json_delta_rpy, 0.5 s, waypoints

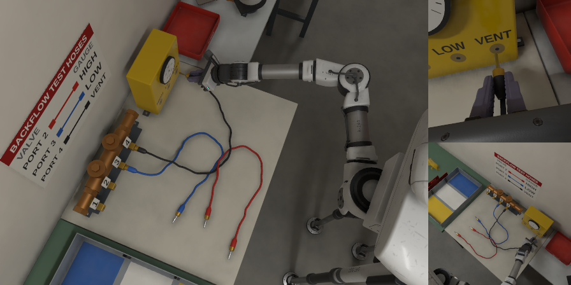R 917 -213 60, 79 9 -61, 11 -99 -1, 16. Camera 527 421 1279, 15 -33 -93, -89 -46 3

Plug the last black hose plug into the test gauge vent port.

{"arm": {"position": {"x": 13.3, "y": -1.9, "z": -4.4}, "rotation": {"roll": -0.1, "pitch": -0.1, "yaw": 0.0}, "grip": 0.00}}
